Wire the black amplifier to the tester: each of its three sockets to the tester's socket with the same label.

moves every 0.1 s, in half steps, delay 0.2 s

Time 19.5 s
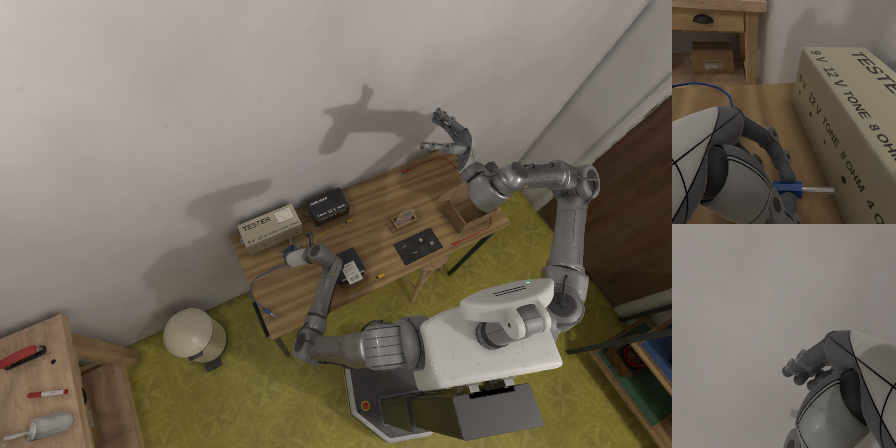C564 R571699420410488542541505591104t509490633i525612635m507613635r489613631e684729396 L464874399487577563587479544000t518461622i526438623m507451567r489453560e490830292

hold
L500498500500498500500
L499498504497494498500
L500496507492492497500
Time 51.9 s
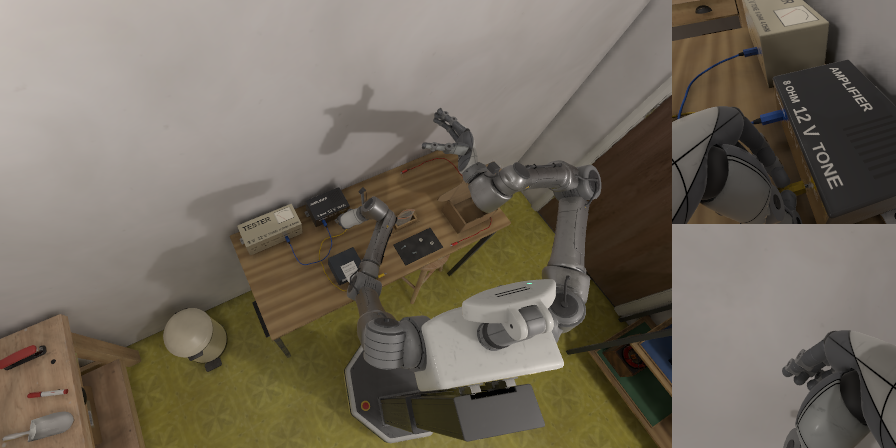C564 R572699419410488541541505591104t509490633i525612635m507613635r489613631e684729396 L521874439496588547586479546000t518459622i519440623m507451568r489453560e535824341

L493498503t504466480
L496498499t504466480
L498498496t504466480
Lt505466479
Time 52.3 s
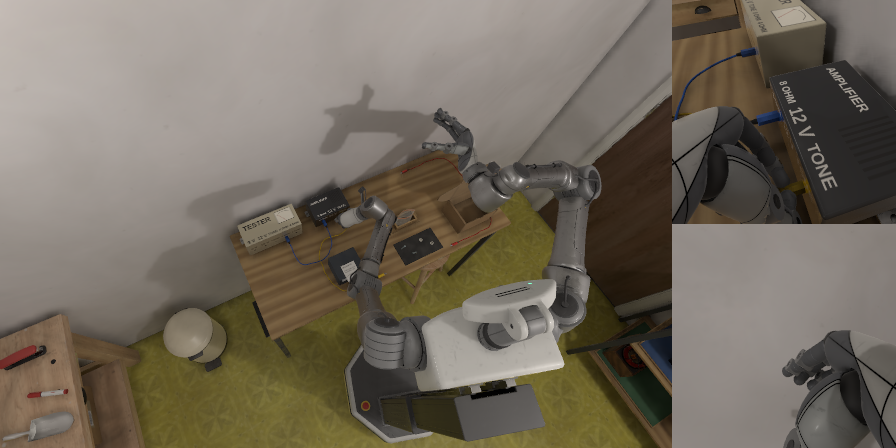C564 R572699419410488542541505591104t509490633i525612635m507613635r489613631e684730396 L521874440496588547586479546000t518459622i519440623m507451568r489453560e535824342

Lt505466479
Lt505466479
Lt505466479
Lt503473486i505525484
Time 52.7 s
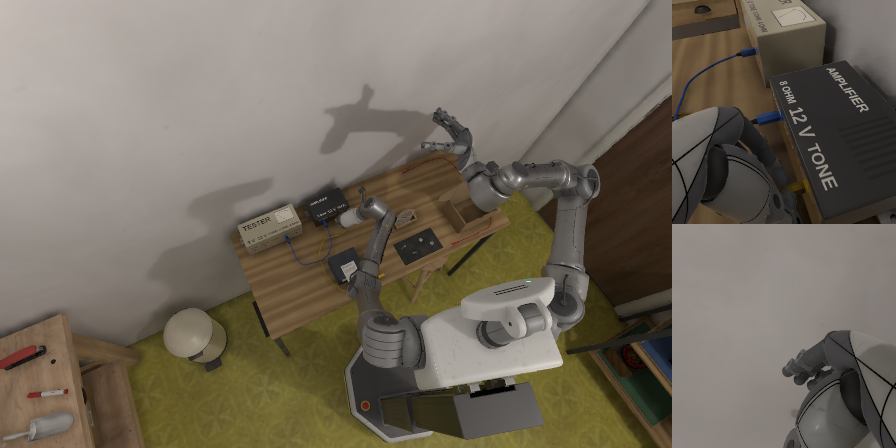C564 R572700420410488541541505591104t509490633i525612635m507613635r489613631e684729396 L521874440496588547586479546000t518459622i519440623m507451568r489453560e535824341

Lt501490496i502509495
Lt500501500i500499500
hold
Lt500501500
Li500499500
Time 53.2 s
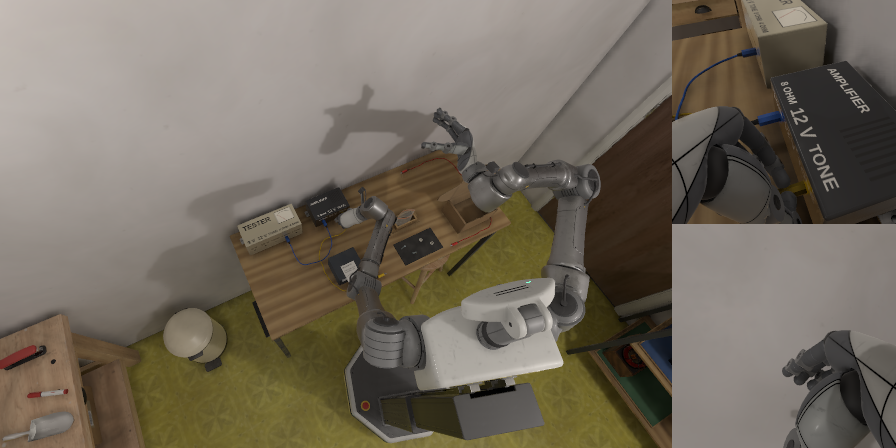C564 R572699419410488541541505591104t509490633i525612635m507613635r489613631e684729396 L521874440496588547586479547000t518461623i519439623m507451568r489453560e535824341

Lt500502500i500497500
Lt499505499i499493500m500501504r500501503
Lt499506499m500502507r500503506
Li499497501m500502508r500503508
